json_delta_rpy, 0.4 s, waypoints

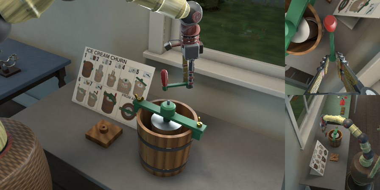R 656 -446 280, 11 -8 -99, 84 54 4, 24. Base. Camera -210 -704 809, 73 40 -56, 49 -87 2

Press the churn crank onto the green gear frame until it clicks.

{"arm": {"position": {"x": -31.9, "y": 1.7, "z": 64.6}, "rotation": {"roll": -5.1, "pitch": 1.0, "yaw": 25.1}, "grip": 0.00}, "base": {"forward": 0.0, "left": 0.2, "turn_left": 0.0}}
